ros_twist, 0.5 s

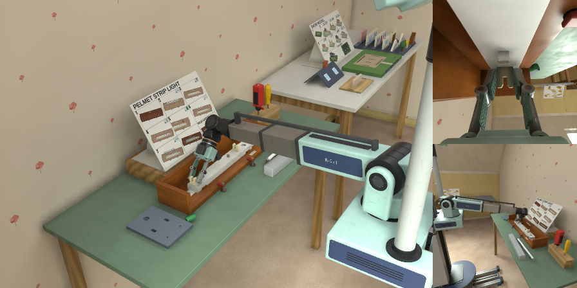R 782 23 69, -1 70 -71, -100 -1 1, 27. Base. Camera -223 1178 1107, 53 -68 -50, -81 -59 -5

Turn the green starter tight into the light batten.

twist: {linear: {x: -0.001, y: -0.001, z: 0.015}, angular: {x: -0.01, y: -0.05, z: 0.04}}
gripper: {position: 0.040}
cmd_vel: {linear: {x: 0.000, y: 0.000}, angular: {z: 0.000}}
